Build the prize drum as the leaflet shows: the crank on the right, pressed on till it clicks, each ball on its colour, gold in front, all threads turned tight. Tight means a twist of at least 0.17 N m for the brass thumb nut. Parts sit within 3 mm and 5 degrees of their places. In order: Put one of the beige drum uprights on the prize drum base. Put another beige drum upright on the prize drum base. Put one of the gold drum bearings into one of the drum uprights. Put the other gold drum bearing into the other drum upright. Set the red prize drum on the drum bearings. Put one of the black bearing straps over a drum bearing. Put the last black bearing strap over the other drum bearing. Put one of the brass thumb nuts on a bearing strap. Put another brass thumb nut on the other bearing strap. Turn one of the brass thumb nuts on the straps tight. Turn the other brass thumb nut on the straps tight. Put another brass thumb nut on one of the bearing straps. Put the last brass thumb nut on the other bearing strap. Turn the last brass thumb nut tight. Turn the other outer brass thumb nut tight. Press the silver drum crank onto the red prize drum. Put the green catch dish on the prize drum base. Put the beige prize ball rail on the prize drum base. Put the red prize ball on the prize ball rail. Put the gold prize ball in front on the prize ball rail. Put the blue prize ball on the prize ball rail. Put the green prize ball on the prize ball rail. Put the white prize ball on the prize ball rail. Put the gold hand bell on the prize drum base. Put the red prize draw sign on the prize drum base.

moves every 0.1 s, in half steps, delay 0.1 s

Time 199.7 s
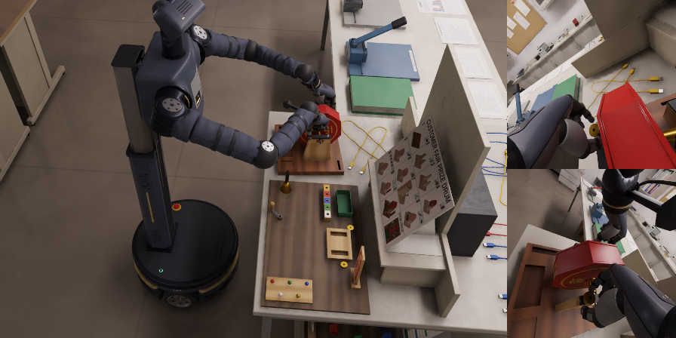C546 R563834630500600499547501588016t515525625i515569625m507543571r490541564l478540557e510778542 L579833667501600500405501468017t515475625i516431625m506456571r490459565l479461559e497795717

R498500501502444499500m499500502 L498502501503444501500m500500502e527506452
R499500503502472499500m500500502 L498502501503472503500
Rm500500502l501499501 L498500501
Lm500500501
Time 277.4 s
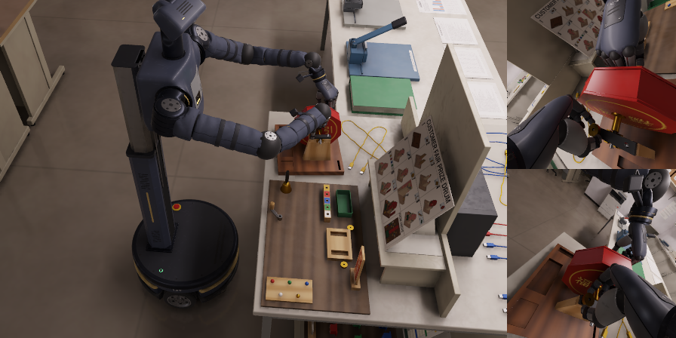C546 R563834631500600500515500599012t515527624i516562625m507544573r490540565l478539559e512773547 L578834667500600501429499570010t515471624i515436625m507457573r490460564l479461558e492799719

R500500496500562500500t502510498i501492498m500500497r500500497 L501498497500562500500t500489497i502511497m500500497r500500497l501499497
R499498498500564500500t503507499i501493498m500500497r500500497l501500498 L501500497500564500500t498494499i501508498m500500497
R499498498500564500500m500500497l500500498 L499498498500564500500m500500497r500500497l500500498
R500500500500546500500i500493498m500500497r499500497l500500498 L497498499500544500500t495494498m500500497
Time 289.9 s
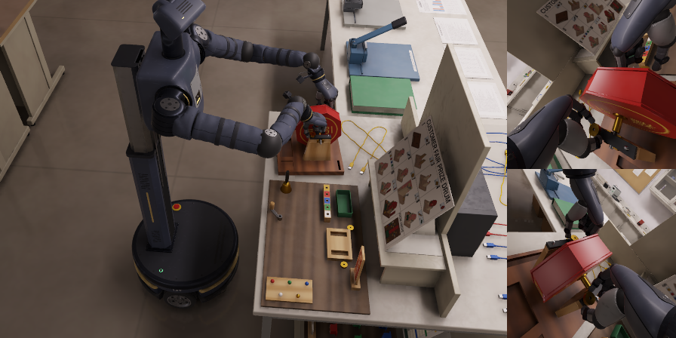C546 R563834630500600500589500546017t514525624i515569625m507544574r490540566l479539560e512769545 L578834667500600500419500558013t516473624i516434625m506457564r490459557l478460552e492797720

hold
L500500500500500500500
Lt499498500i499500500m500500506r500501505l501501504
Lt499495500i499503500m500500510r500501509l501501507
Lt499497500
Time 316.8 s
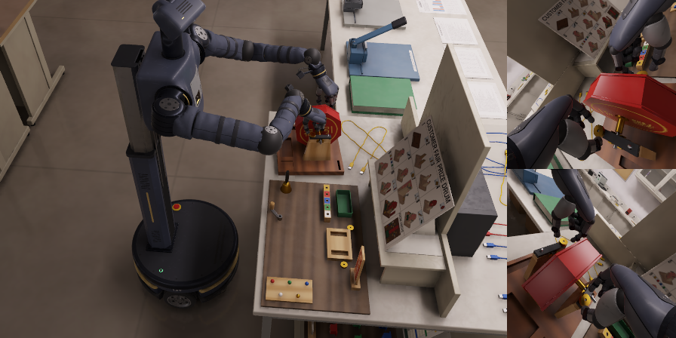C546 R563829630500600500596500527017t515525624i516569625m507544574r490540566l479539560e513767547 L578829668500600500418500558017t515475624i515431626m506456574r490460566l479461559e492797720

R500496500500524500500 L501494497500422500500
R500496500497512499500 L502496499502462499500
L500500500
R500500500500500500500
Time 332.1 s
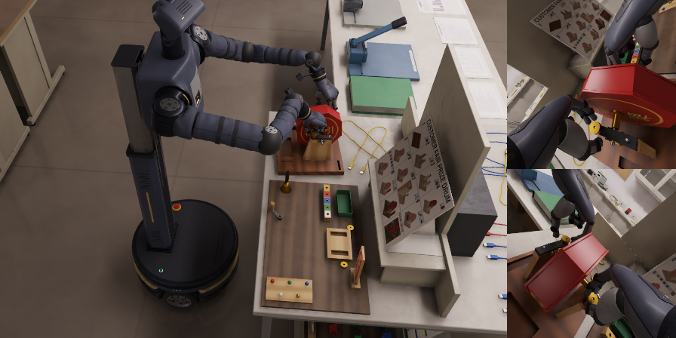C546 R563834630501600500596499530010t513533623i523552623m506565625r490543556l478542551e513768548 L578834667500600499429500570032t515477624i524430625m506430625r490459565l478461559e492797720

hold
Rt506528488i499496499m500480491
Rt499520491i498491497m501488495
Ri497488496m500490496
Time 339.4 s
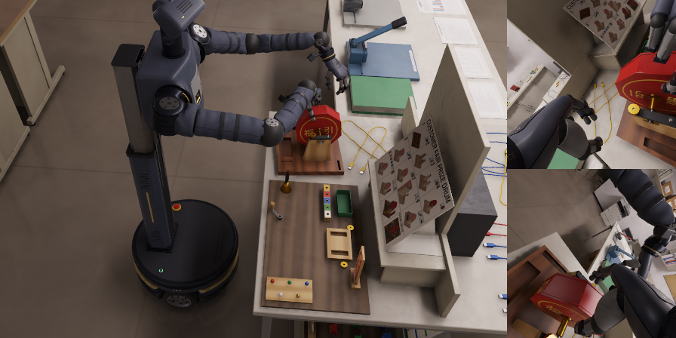C546 R562820648533594500498500600080t515499624i524594625m506594625r490540566l479539559e514765554 L590821688500600500420500561031t515476624i524430625m506430625r490459565l478461559e497788722

R502506499
R500502500500498500500e503494501
hold
R500498500
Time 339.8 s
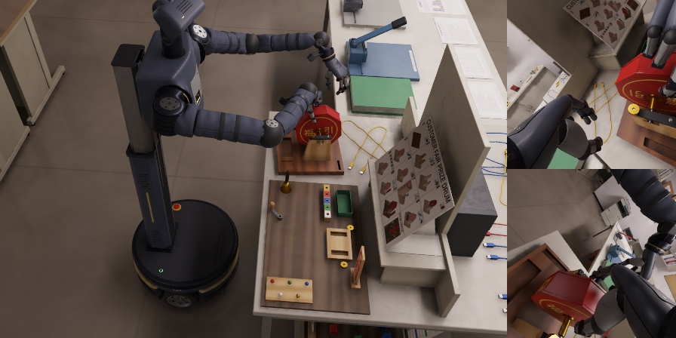C546 R563823648533594501497500600080t515499624i524594625m506594625r490540566l479539559e514766554 L590822688500600500420500561031t515476624i524430625m506430625r490459565l478461559e497789722

Rt500504500i500496500m500496500
Ri500495500m500495500
Rt500504500i500495500m500495500
Rt500504500i500495500m500495500
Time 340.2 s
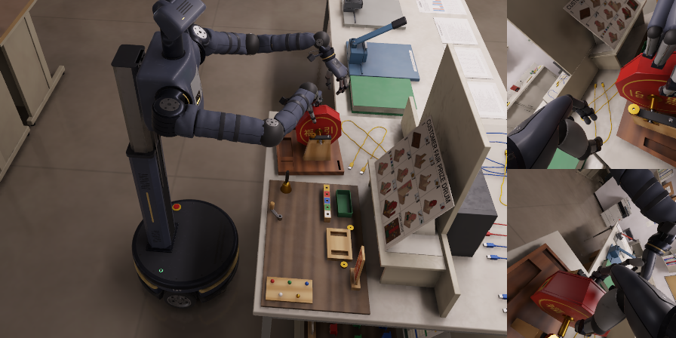C546 R563822648533594501497500600074t515502625i524591625m506591625r490540566l479539559e514766554 L590821688500600500420500561031t515476624i524430625m506430625r490459565l478461559e497789722

Rt500504500i500495500m500495500
Rt500504500i500495500m500495500
Rt500504500i500495500m500495500
Rt500504500i500495500m500495500
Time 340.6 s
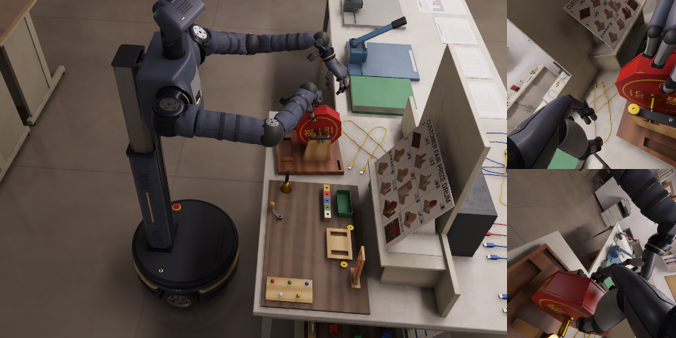C546 R563822648533594501497500600064t515506624i524585625m506585625r490540566l479539559e514766554 L590821688500600500420500561031t515476624i524430625m506430625r490459565l478461559e497789722

Rt500504500i500495500m500495500
Rt500504500i500495500m500495500
Rt500504500i500495500m500495500
Rt500501500i500499500m500499500
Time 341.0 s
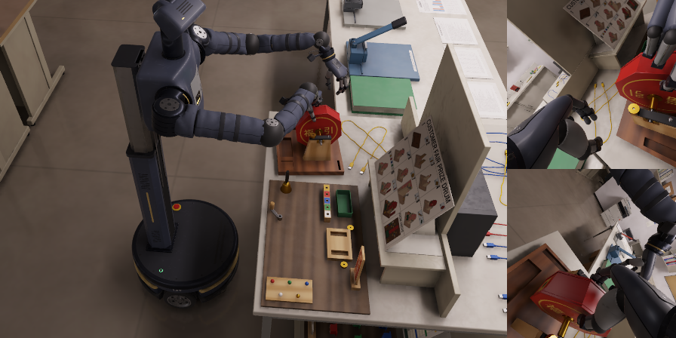C546 R563822648533594501497500600054t515510625i524579625m506579626r490540566l479539559e514766554 L590821688500600500420500561031t515476624i524430625m506430625r490459565l478461559e497789722

Rt501520498i499491499m500491498r500500498l500500499
Rt503540490i498481496m499482494r500500497l500500497
Rt505552480i497473493m499474490
Rt505551481r500500497l501500497
Rt505552479i497471492m499472490r500500497
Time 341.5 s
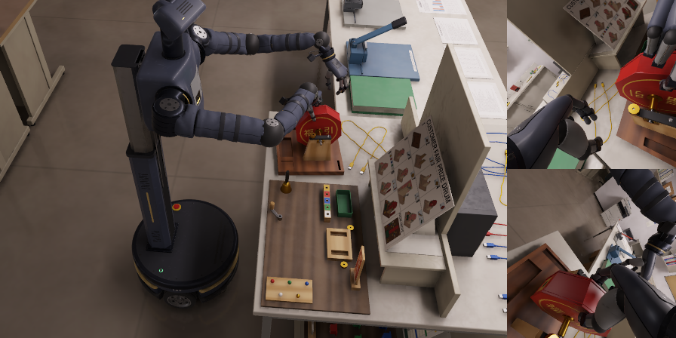C546 R563822648533594501497500600049t515514624i524578625m506579625r490540563l479539557e514766554 L590821688500600500420500561031t515476624i524430625m506430625r490459565l478461559e497789722

Rl501501498
Ri498470492r500500497l500500498
hold
R502498499501500502500r500501497l500500498
R503496501500500504500
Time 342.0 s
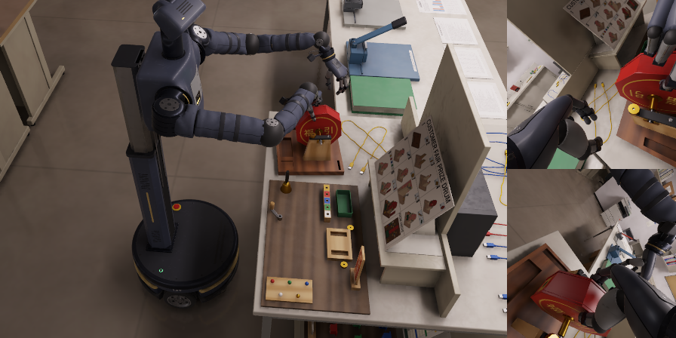C546 R563822648533594500497500600049t515514625i524578625m506578625r490540560l479540554e514766554 L590821688500600500420500561031t515476624i524430625m506430625r490459565l478461559e497789722

R507494502499500509500
R512492504501500515500r500501498l500501499
R514494503500500517500
R510494503499500515500
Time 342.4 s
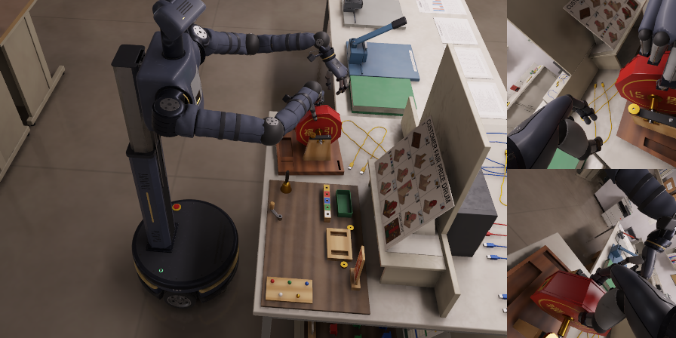C546 R565822649526597500497500600049t515514625i524578625m506578625r490541557l479540552e514767558 L590821688500600500420500561031t515476624i524430625m506430625r490459565l478461559e497789722

R505494502501500508500t506552479i497471492r499501499l500501499
R503496501
R500498500500500500500
hold
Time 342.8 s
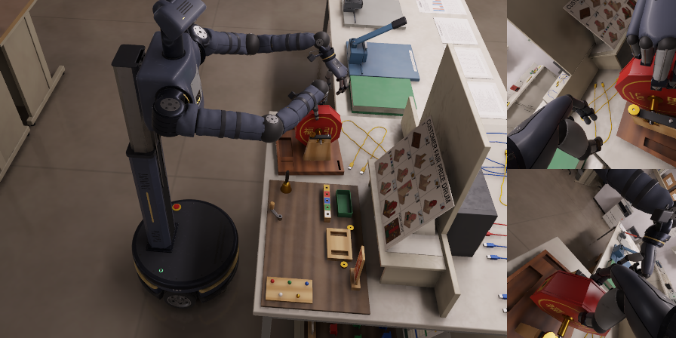C546 R566821649519598500497500600049t515514625i524578625m506578625r490542556l478542551e514767562 L590822688500600500420500561031t515476624i524430625m506430625r490459565l478461559e497789722

hold
hold
R499500498t502529493i498485497m500485496
Rt500501500i500500501m500499500
Rt500499500i500502500m500501500
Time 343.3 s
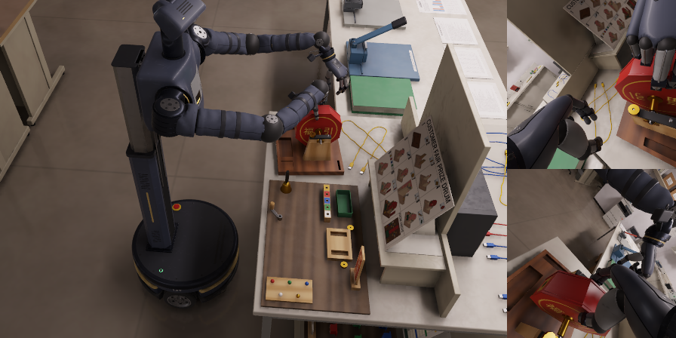C546 R566821649519598500497500600050t515513625i524578625m506578625r490542556l478542551e514767562 L590821688500600500420500561031t515476624i524430625m506430625r490459565l478461559e497789722

Rt500498500i500503500m500503500
Rt500498500i500504500m500504500
Rt500492499i500507500m500508500r500499502l500499501
Rt500487499i500514500m500514500r501497503l501497503
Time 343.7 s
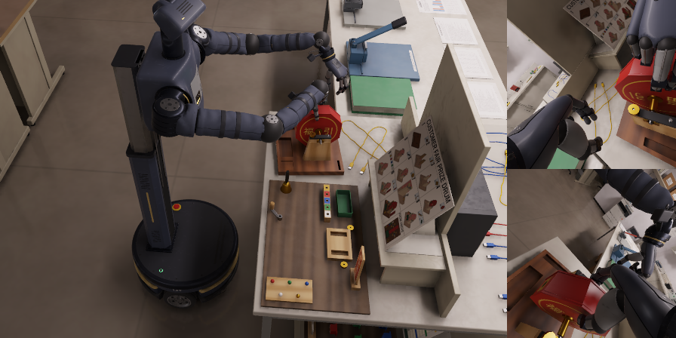C546 R566821649519598500497500600058t515510625i524582626m506582626r490542556l478542551e514767562 L590821688500600500420500561031t515476624i524430625m506430625r490459565l478461559e497789722

Rt500490500r500499506l500499504
R500500500t500495500i500505499m500505499r500499504l500499503
Rt500500501r500500503l500501504
Rt500501500m500499500r500500502l501499504
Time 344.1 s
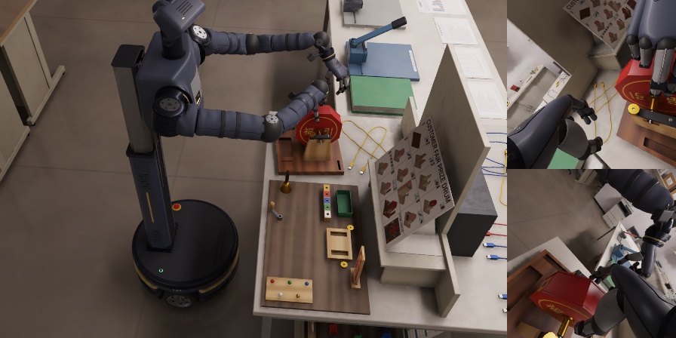C546 R566822649519598500497500600080t515499624i524593625m506594625r490540561l478540555e514767562 L590821688500600500420500561031t515476624i524430625m506430625r490459565l478461559e497789722

Rt500501500r500500502l501499504
Rr500500502
Rr500500502
Rr500500502
R498496501 L495494498
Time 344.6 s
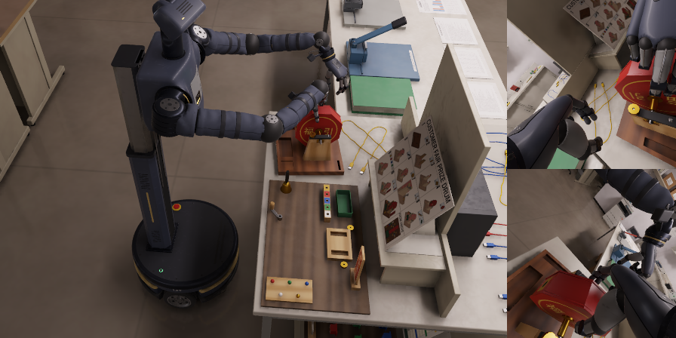C546 R566822649519598500497500600078t515500624i524593625m506593625r490540565l479539559e514768562 L590821688500600500420500561031t515476624i524430625m506430625r490459565l478461559e497789722

R497490499r500500501 L486484492
R496476500 L470466483
R491460499 L455448476
R491446499 L447438471
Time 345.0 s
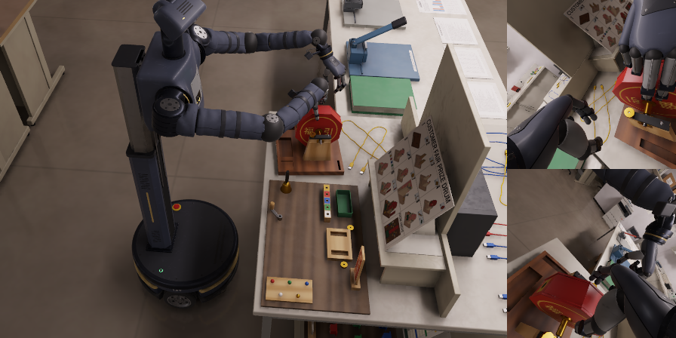C546 R566818649519598500497500600078t515500624i524593625m506593625r490540566l479539560e514766561 L585816685500600500420500561031t515476624i524430625m506430625r490459565l478461559e495788724

R491436499e503462490 L444434470
R492442501e506462498 L452444473500500500500
R496456501 L467462480e496488512
R500474500 L481478488e498490507
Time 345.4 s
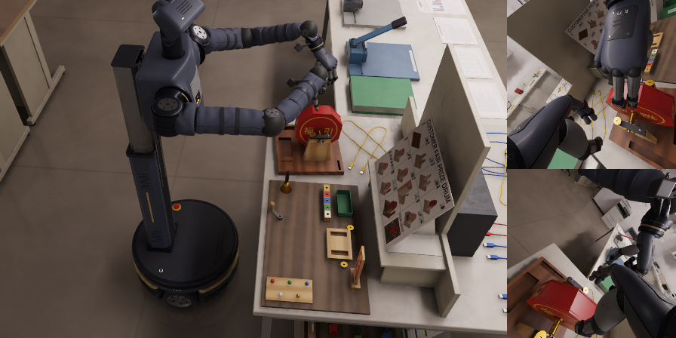C546 R564806649519598500497500600078t515500624i524593625m506593625r490540566l479539560e515759559 L574804679501600500420501560031t515476624i524430625m506430625r490459565l478461559e491786729

R502486499
hold
hold
hold
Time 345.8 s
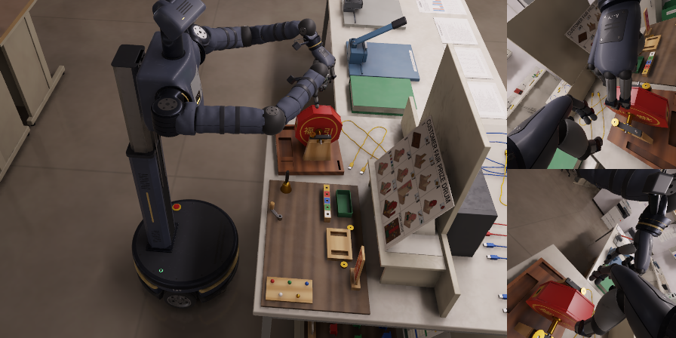C546 R564803649519598500497500600078t515500624i524593625m506593625r490540566l479539560e515757559 L573801678500600500420500560031t515476624i524430625m506430625r490459565l478461559e491784730

B500500497
B499500488
B497500474
R500500496 L500498496 B495500461
B493500452
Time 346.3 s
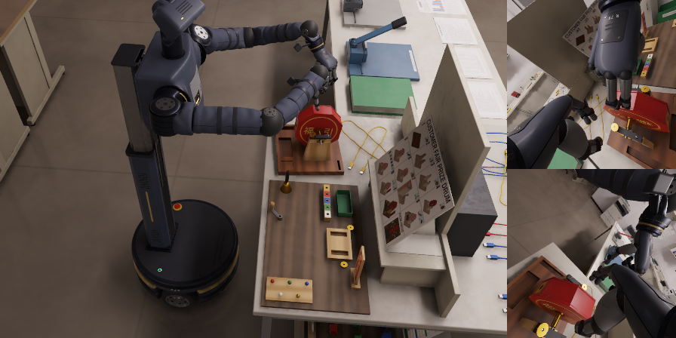C546 R565803644519598499501500600078t515500624i524593625m506593625r490540566l479539560e512757555 L575802672500600499423500564031t515476624i524430625m506430625r490459565l478461559e495784727

R498498494 L498498494 B492500443
B492500436
L499500498 B492501431
R499500498 B491501428
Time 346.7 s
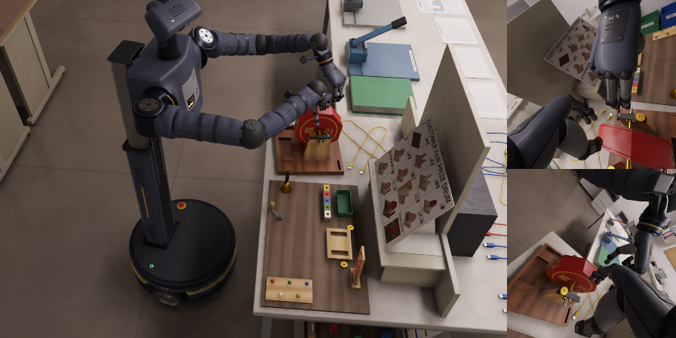C546 R563803618518598496519500598078t515500624i524593625m506593625r490540566l479539560e496757540 L578801644500600500435500576031t515476624i524430625m506430625r490459565l478461559e510784712

B491501428
B492501431
B493501436
B493501443
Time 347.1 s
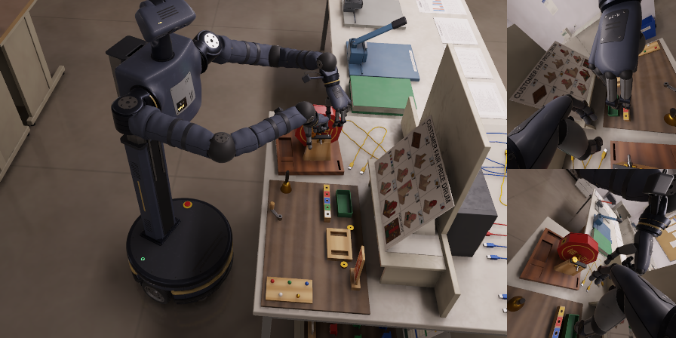C546 R556803586517598492540500592078t515500624i524593625m506593625r490540566l479539560e473757526 L576801608500600500454500589031t515476624i524430625m506430625r490459565l478461559e525784690

B494501452
R501500502 B496500463
R501500504 L500498504 B498500475
L501500504 B499500487
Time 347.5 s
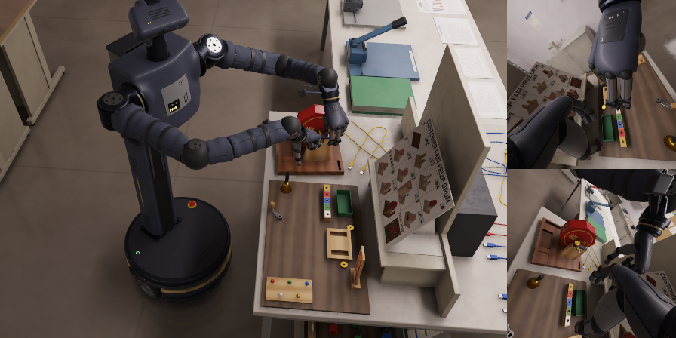C546 R547803567516598490553500585078t515500624i524593625m506593625r490540566l479539560e457757519 L571801586500600500467500594031t515476624i524430625m506430625r490459565l478461559e532784674

R503500503 L504502505 B501500491
B504500484
L499500498 B507500469
B509500455
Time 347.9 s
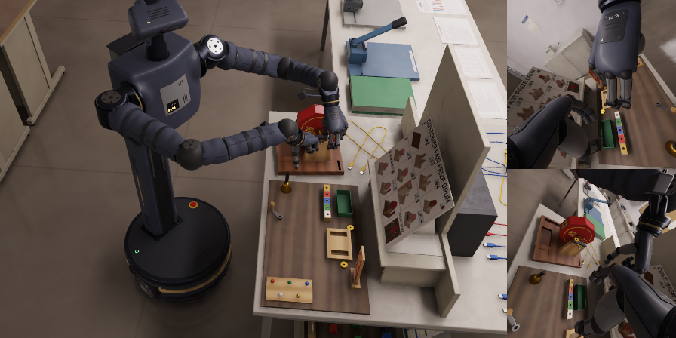C546 R546803563515598489556500583078t515500624i524593625m506593625r490540566l479539560e454757518 L570801581500600499471501596031t515476624i524430625m506430625r490459565l478461559e534784670

R497502491 B512500444
R497500492 B514500436
L499500498 B515499428
L499500498 B515499423
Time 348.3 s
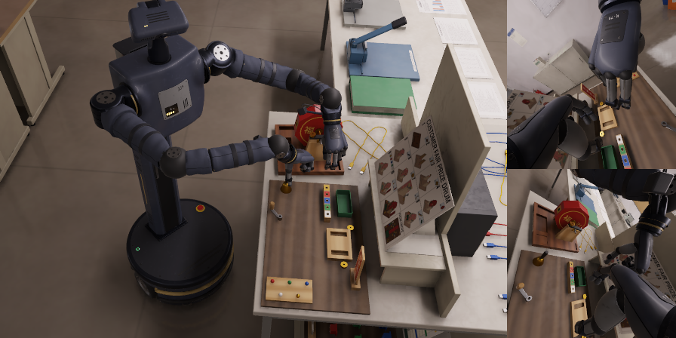C546 R539803539514598487568500573078t515500624i524593625m506593625r490540566l479539560e441757509 L565801553500600500485500599031t515476624i524430625m506430625r490459565l478461559e544784647

R497500499 B516499421
R496500500500502500500 B517499421
B516499423
R500498500500500500500 B515499428
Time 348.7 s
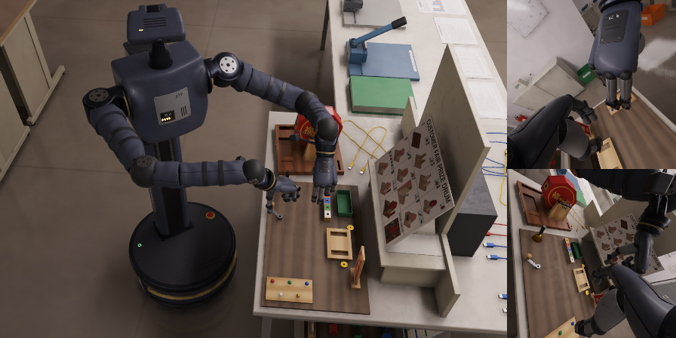C546 R522803507510598484583500556078t515500624i524593625m506593625r490540566l479539560e420757500 L551802515500600500508500600031t515476624i524430625m506430625r490459565l478461559e551784612

B513499436
B511499446
L500498504 B509500458
L501498504 B507500472
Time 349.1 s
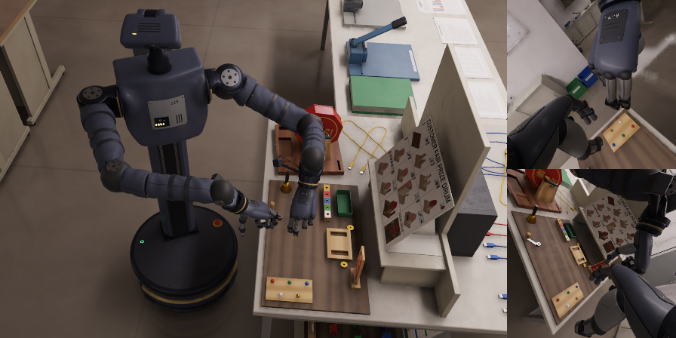C546 R503803484507598483592500539078t515500624i524593625m506593625r490540566l479539560e401757496 L533802486500600500527500596031t515476624i524430625m506430625r490459565l478461559e551784581

R503500503 L504498505 B504500485
R504500505
L504500505
R501498504
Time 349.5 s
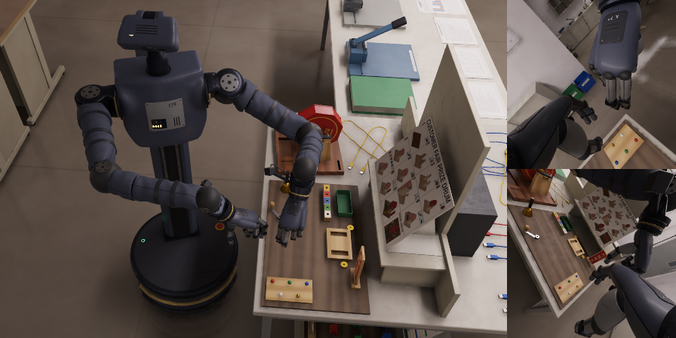C546 R496803477506598483594500534078t515500624i524593625m506593625r490540566l479539560e395757495 L526801478500600500532500595031t515476624i524430625m506430625r490459565l478461559e550784572

hold
hold
hold
hold
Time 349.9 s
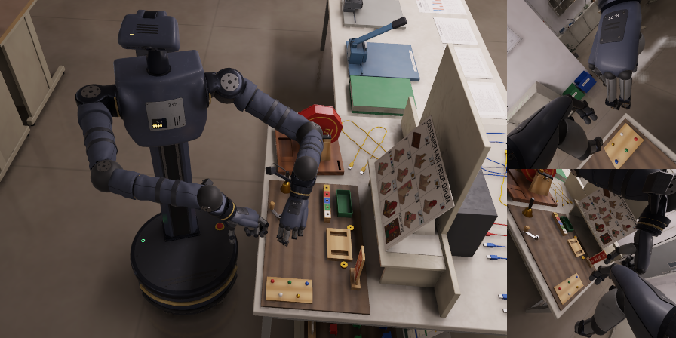C546 R497803478506598483594500534078t515500624i524593625m506593625r490540566l479539560e396757495 L527801479500600500532500595031t515476624i524430625m506430625r490459565l478461559e550784573

hold
Lt500502501i500497501m500501500
Lt499510502i498488503m499511494
Lt499522502i496476502m499524476
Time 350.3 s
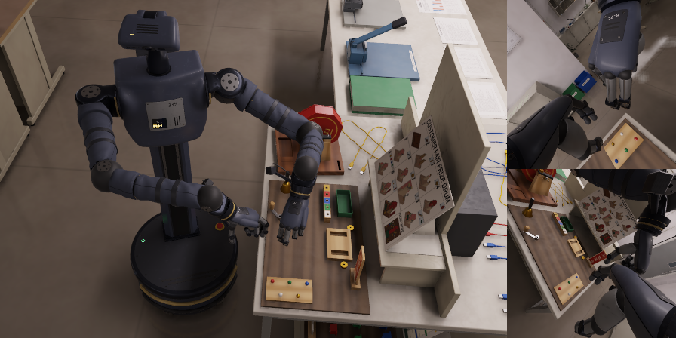C546 R497803478506598482594500534078t515500624i524593625m506593625r490540566l479539560e396757495 L527801479500600500532500595032t515476624i524430625m506430625r490459565l478461559e550784573

Lt500530499i495470498m500524461
Lt500526497i494477496m501513461
Li495488496m501504477
hold
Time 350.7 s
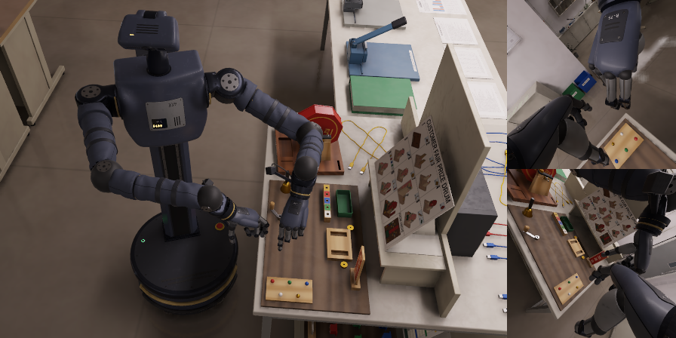C546 R497803478506598483594500534078t515500624i524593625m506593625r490540566l479539560e396757495 L527801479500600500532500595063t515506625i519398625m506456586r490459565l478461559e550784573

Lm500500495
hold
hold
hold
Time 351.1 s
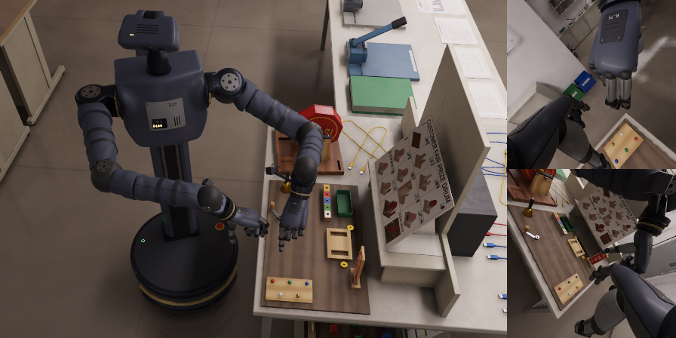C546 R497803478506598483594500534078t515500624i524593625m506593625r490540566l479539560e396757495 L527801479500600500532500595070t515512623i515398625m506456575r490459565l478461559e550784573

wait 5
L503502503500494500500t500490501i499505500
L508506505500488500500t500484501i499511500
L516512509500480500500t500485501
L521516511500472500500t500488500i500505499
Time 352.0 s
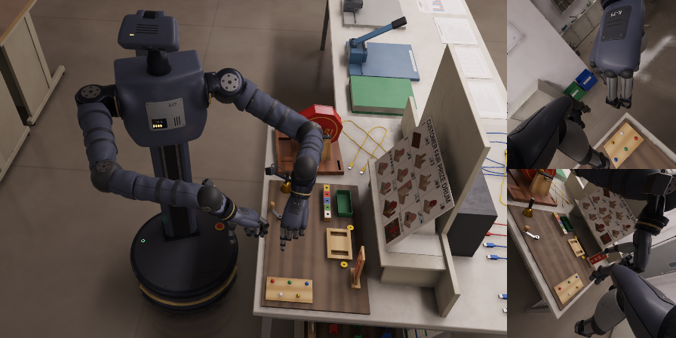C546 R497803478506598483594500534078t515500624i524593625m506593625r490540566l479539560e396757495 L528802479500600500527500596057t515503624i515405627m506456574r490459565l478461559e550784574

L524518513500468500500t500487500i500508499
L526520514500466500500t500487500i500511500
L527522516500464500500t500489500i500511500
L527522516500464500500t500492500i500511500
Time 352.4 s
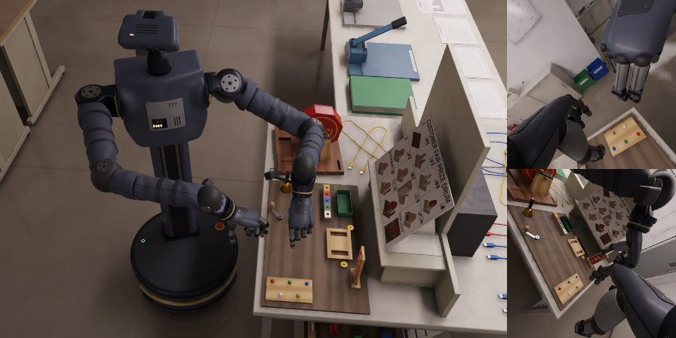C546 R497803478506598483594500534078t515500624i524593625m506593625r490540566l479539560e396757495 L533806482500600500504500600035t515487624i515416625m506456574r490459565l478461559e552785579

L526520514499464498500t501490499i501512499m500500499l501500499
L528520513499464498500t500501500i500503500m500501500l501500500
L528520513500464500500t501493499i501510499
L527522516502464499500t502477493i503525492m500500497r500500498l500499498
